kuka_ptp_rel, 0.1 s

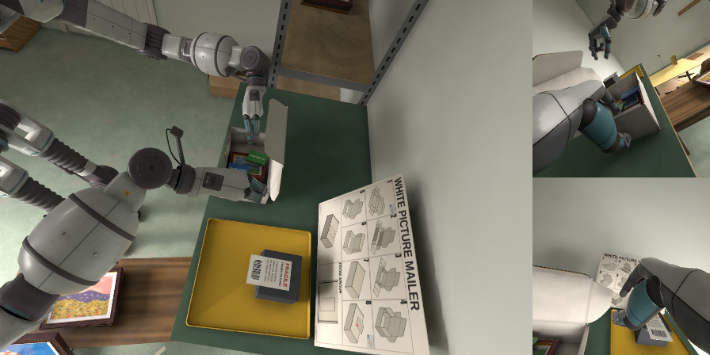R joints 83 51 -67 121 15 -65 92, 769 -123 1065, 48 30 -83, 88 -22 43, 19, tips 21 31 153, 22 86 155, 9 54 93. L joints 54 37 -23 91 92 -73 -59, 725 181 903, 10 -34 -94, -20 92 -35, 20, tips 21 -30 153, 22 -86 154, 9 -53 92. Torso joints 482. Base. Camera 776 -448 1692, 3 51 -86, 98 14 12

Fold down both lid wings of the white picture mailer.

R: PTP_REL {A1 0.27, A2 -0.12, A3 0.73, A4 -1.95, A5 4.43, A6 1.22, A7 -0.19}
R: GRIP(18.6)
L: GRIP(19.2)
